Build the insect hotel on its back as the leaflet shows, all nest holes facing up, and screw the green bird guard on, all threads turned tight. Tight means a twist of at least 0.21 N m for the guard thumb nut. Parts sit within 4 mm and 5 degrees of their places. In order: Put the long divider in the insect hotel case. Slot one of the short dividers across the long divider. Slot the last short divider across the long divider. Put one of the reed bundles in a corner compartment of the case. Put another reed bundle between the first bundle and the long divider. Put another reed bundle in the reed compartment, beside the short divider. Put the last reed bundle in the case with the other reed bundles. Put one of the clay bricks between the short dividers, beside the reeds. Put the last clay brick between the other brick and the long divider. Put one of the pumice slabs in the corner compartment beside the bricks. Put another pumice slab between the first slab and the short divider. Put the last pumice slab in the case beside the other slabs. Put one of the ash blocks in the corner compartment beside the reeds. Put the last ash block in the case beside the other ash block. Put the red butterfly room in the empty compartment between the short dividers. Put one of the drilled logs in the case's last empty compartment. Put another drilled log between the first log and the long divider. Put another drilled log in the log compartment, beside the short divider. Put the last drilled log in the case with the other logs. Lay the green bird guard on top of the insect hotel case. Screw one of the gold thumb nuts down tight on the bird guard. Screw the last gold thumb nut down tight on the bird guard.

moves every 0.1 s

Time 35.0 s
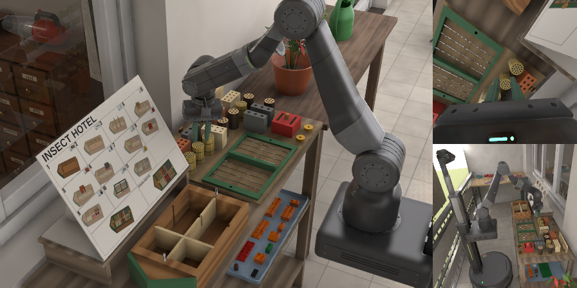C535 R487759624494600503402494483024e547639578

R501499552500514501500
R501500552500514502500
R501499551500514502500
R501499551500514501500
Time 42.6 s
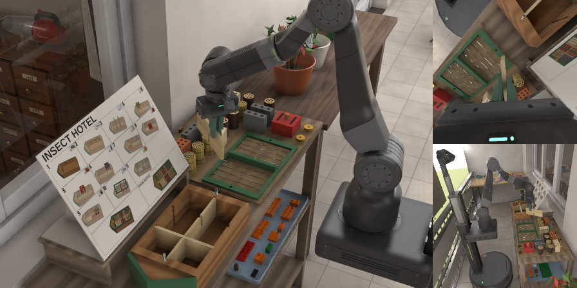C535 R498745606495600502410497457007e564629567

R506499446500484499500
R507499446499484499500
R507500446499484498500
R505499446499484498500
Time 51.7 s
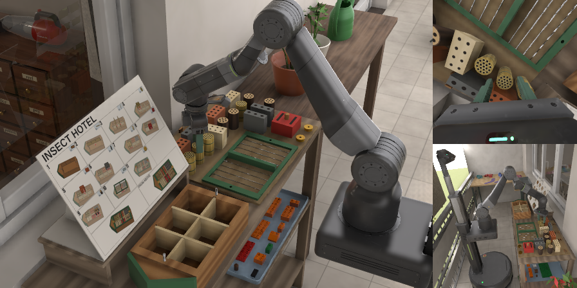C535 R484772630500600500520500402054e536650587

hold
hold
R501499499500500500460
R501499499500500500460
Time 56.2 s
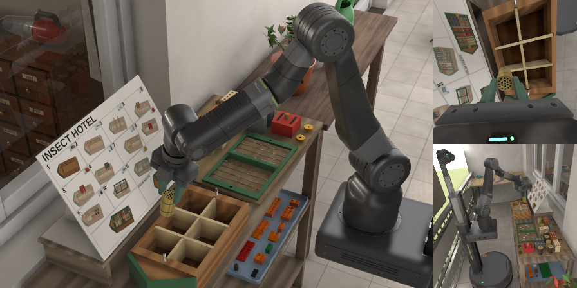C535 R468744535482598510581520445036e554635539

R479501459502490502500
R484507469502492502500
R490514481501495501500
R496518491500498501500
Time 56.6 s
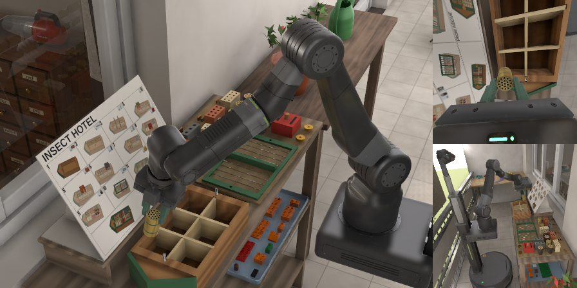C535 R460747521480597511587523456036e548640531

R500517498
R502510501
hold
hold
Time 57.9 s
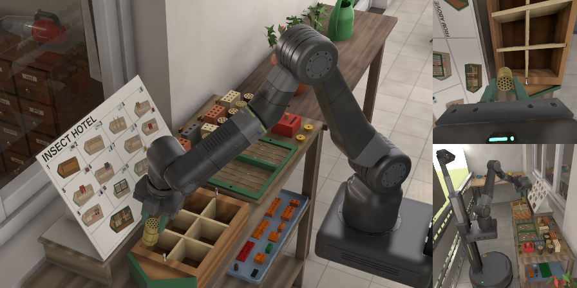C535 R460752520479597511587524456036e545641530

hold
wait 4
R502502501500500500506
R503504501
R502506501
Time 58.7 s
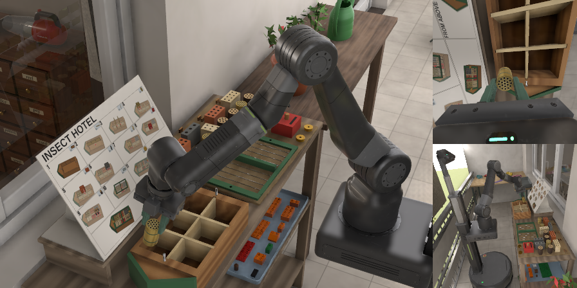C535 R460754521479597511587524456036e545642530

R501507500
R501509500
R501512500
R501518501
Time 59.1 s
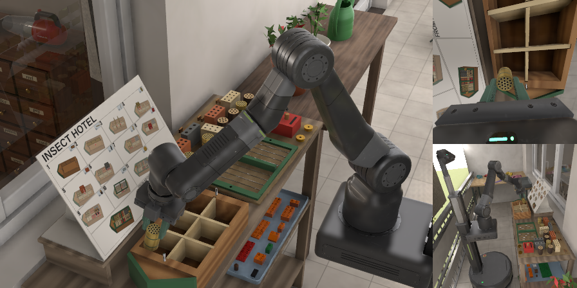C535 R460758520479597511587524456036e543643529

R500524501
R500526500
R501524500
R502517501
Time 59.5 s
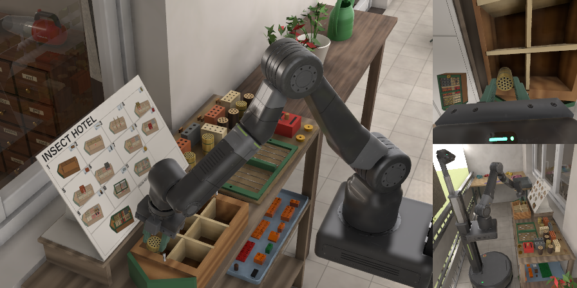C535 R460768520479597511587524456036e538648527

R501509501
R501504500
hold
hold
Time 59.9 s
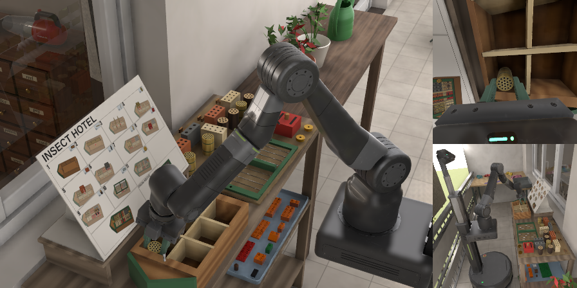C535 R460772520479597511587524456036e536650526

R501499501500500500510
R501499501500500500506
hold
hold
R501498500
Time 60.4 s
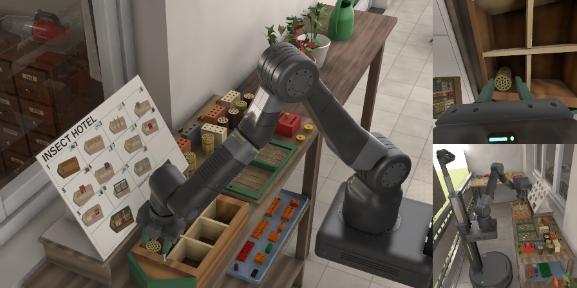C535 R460772520479597511587524456046e536650526

R501495500
R501491500
R501490501
R502491501
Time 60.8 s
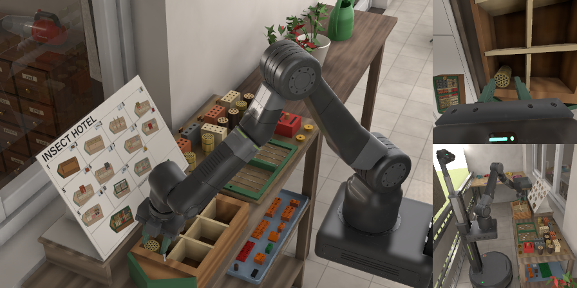C535 R460769520479597511587524456042e537648527

R501494501
R501497500
hold
hold
hold
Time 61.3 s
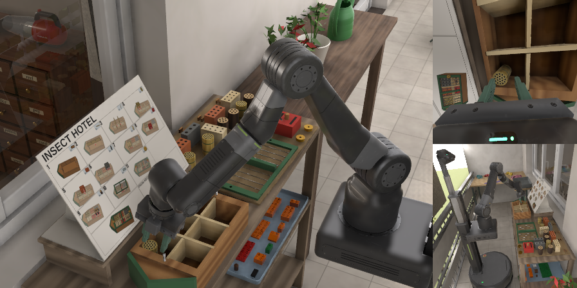C535 R460768520479597511587524456042e538648527

R501486501
R503474505
R511475521499503499500
R518484537497506498500
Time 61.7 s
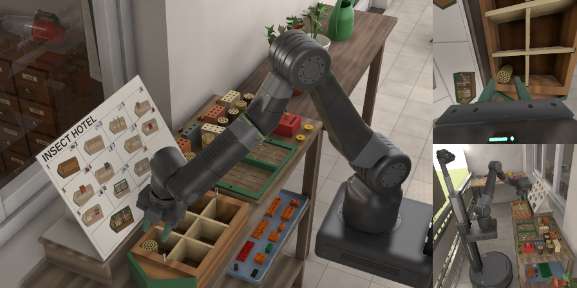C535 R462760524480597511586523454042e543643531

R522492546497507498500
R524498549497507498500
R524500549497508498500
R524500549498508498500
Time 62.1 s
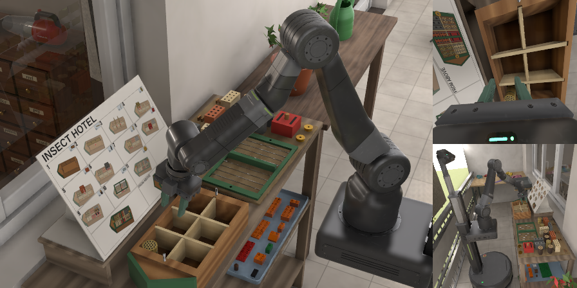C535 R472759545484598508581518444042e548637542

R524499549498507497500
R524499549498507497500
R523499549498508497500
R523500549498508497500
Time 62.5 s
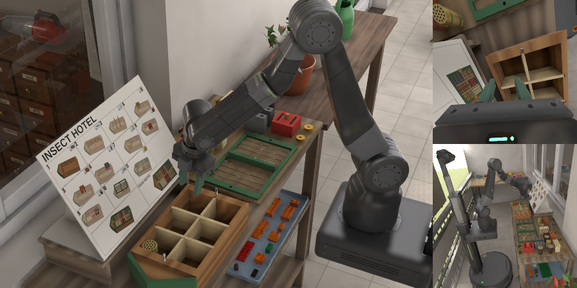C535 R481758564488599506575513436042e552634552

R524500549498508498500
R523499549499508498500
R520499550499508497500
R514499551498508496500
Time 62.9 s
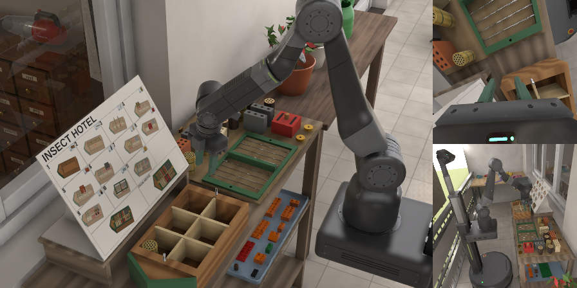C535 R492758588492600503566508426042e555633562

R499500550498508496500
R483500547499508497500
R471501542499508497500
R467502535499508497500
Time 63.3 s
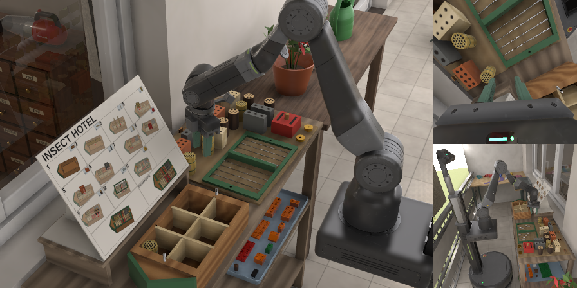C535 R486759609498600501557502418042e547639573

R474511524499506498500
R485518513500503499500
R495513505
hold
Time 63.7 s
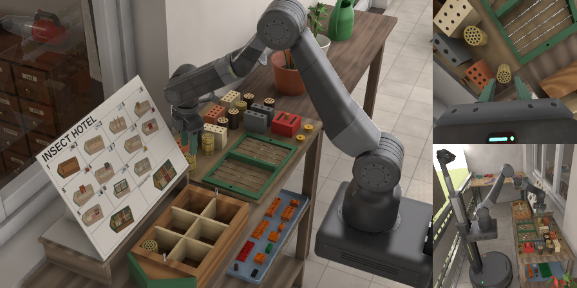C535 R478764616501600500552499415042e538646578

R501499500
hold
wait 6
R501499499
hold
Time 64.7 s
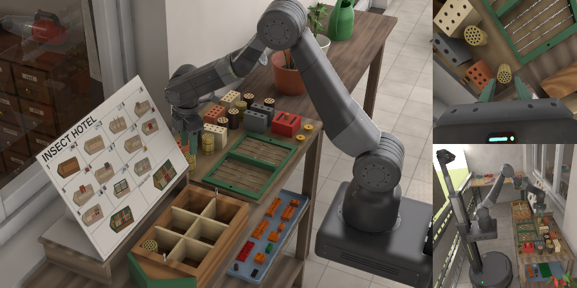C535 R478764616500600500552500415042e538646578

hold
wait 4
R501509500
R501517501500501500500
R500519501
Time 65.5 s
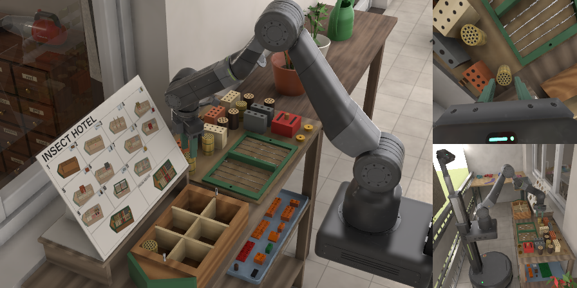C535 R478768617500600500552500414042e536648579

R501514500
R501508500
R501502500
hold
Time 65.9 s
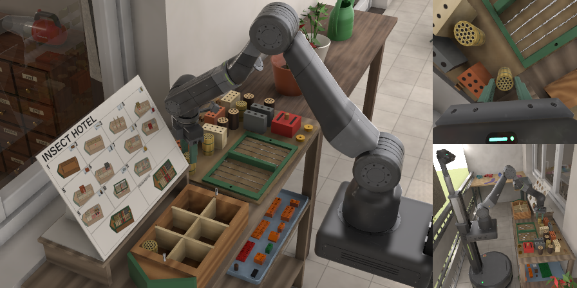C535 R478773617500600500551500414042e533650580

R501499500500500501460
R501499500500500501460
R501499500500500500460
R501499499500500500462
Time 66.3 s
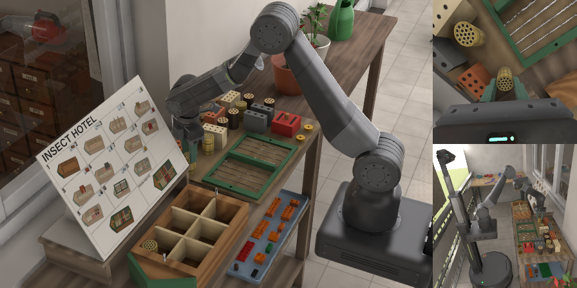C535 R478772617500600500551500414036e534650580

hold
hold
R500499500
hold
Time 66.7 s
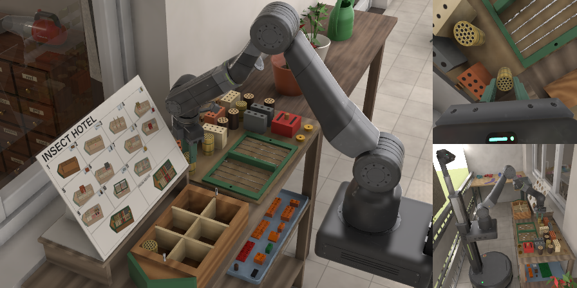C535 R478772617500600500551500414036e534649580

hold
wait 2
R501487500
R501473500
R502460500
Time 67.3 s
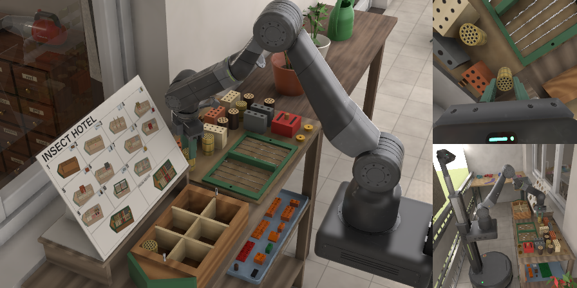C535 R478769617500600500551500414036e537647579

R502454499
R506452495500502500500
R512456490499504500500
R524472481498507500500
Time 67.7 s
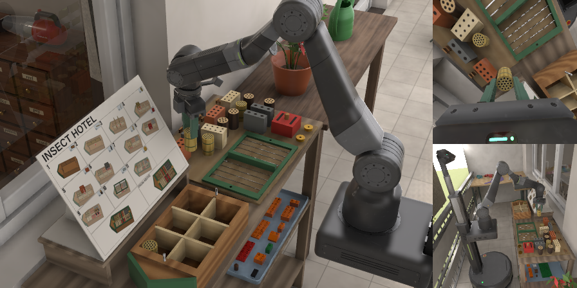C535 R480747615499600500549500413036e548638575

R534488472497511501500
R534497464497514501500
R528499459496515501500
R514500454496515500500
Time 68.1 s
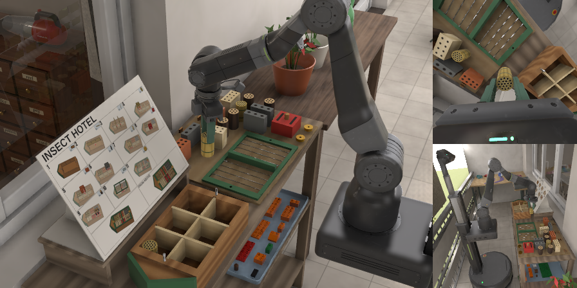C535 R493744600497600495531497405036e561631567

R500499451496515500500
R490499451496514500500
R484499452496513500500
R482500452496513501500
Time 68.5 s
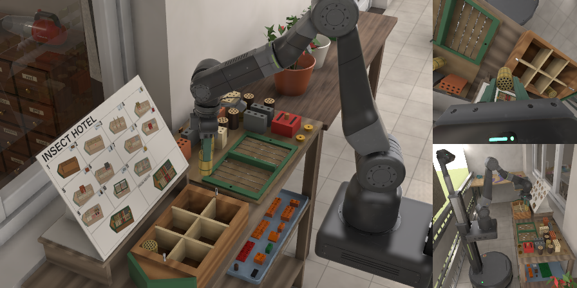C535 R490744578496600491509492401036e563629560

R482500452496513501500
R482499452495513500500
R482499452495513500500
R482499452496513500500
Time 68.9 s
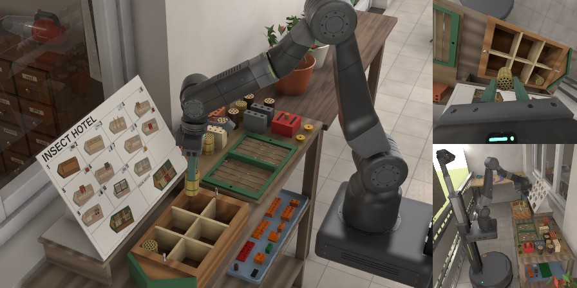C535 R482744557493599487489486402036e560631553

R482499452496513500500
R482499452495512500500
R482499453495512500500
R482499454496513499500
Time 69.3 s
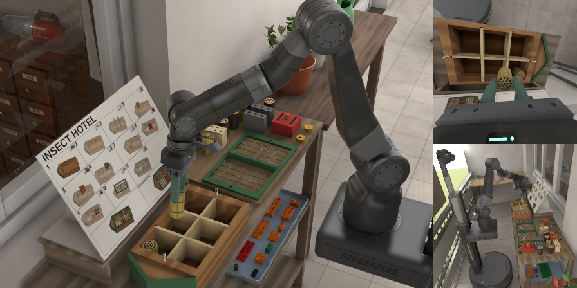C535 R473744536491598482470480407036e555633546

R484500456496512499500
R488507466496509500500
R493514480497506500500
R497518492
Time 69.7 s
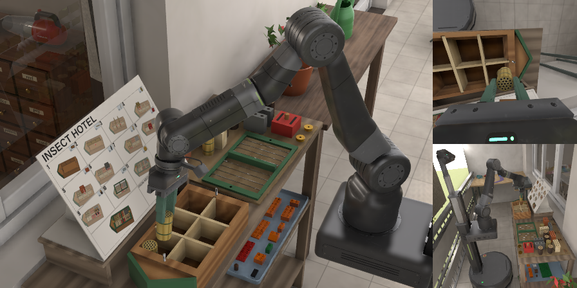C535 R468746521490597479457477413036e550637540

R500517498
R501510500
hold
hold
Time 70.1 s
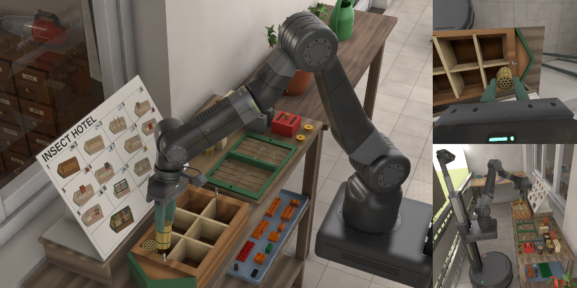C535 R467752520489597479456476413036e547638539

hold
R501500501
hold
R501500502
hold
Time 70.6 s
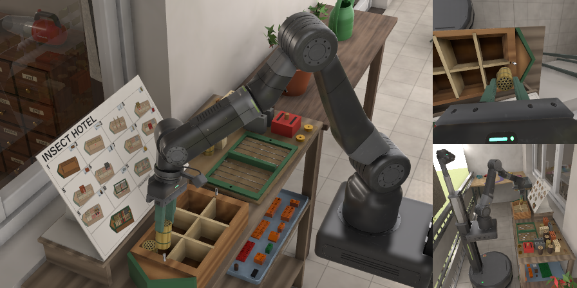C535 R467753520489597479456476413036e547639539

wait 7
R502498500
hold
hold
hold
hold
hold
hold
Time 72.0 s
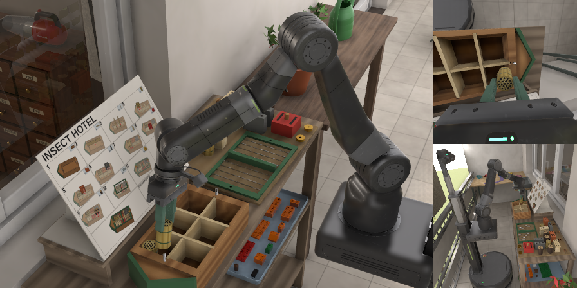C535 R467752520489597479456476413036e547638539

R501502502500500500506
R501504503
R501506502
R502507501
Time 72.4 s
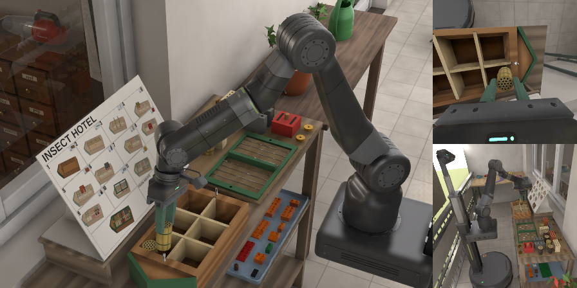C535 R467755521490597479456476413036e546639539

R502509500
R501511500
R501518500
R501524500
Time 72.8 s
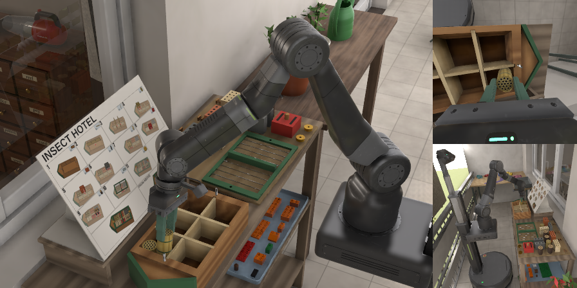C535 R467762520490597479456476413036e543641538

R501526500
R502524501
R502517501
R501509501
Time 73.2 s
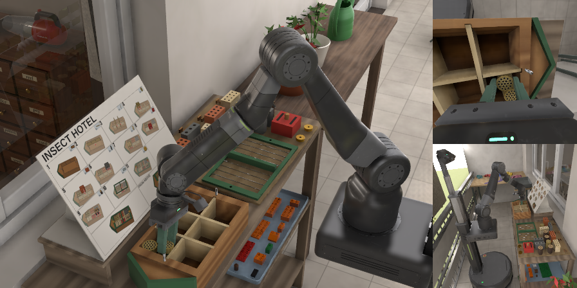C535 R467772521490597479456476413036e537646536

R501503500
hold
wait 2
R501499501500500500510
R501499501500500500506
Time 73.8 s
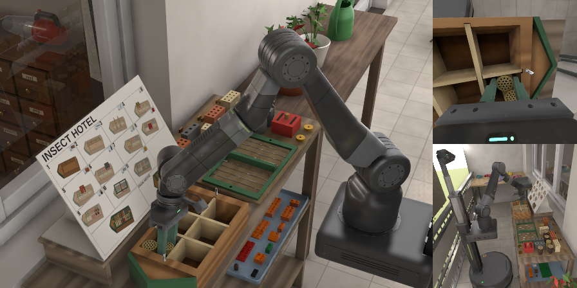C535 R467772521490597479456476413036e536646536

hold
hold
R501497500
R501493500
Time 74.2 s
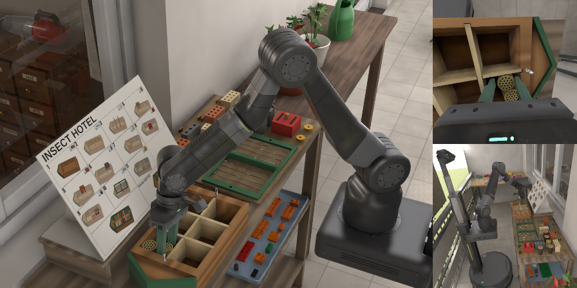C535 R467772521490597479456477413042e537646536

R501490500
R501490501
R501492501
hold
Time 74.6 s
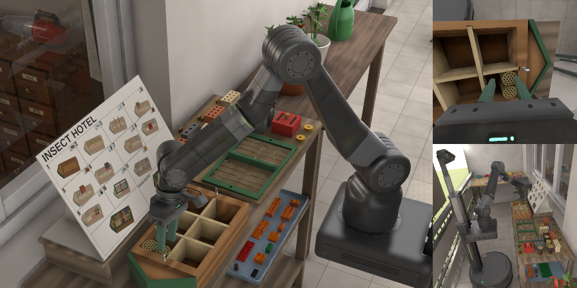C535 R467768521490597479456476413042e539645537

hold
hold
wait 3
R502486501
R503475504500499501512
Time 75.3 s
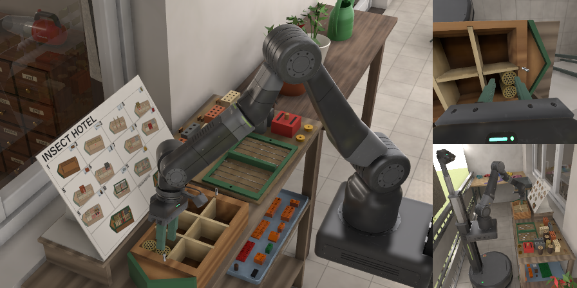C535 R467766521490597479456477413042e540644537

R510475518501493502500
R517483534503487502500
R520491543504484502500
R522497546504483502500
